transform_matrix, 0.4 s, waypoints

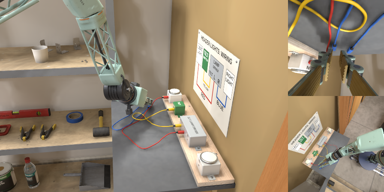R 855 588 41, 45 70 -56, -84 54 0, 20. Camera 694 -598 689, 11 88 -46, 99 -12 0
matrix: -0.302 -0.843 0.445 0.855 -0.475 0.538 0.696 0.588 -0.827 -0.001 -0.563 0.041; gripper: 0.020

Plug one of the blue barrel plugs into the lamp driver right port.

matrix: -0.309 -0.834 0.457 0.861 -0.468 0.552 0.690 0.585 -0.828 0.000 -0.561 0.032
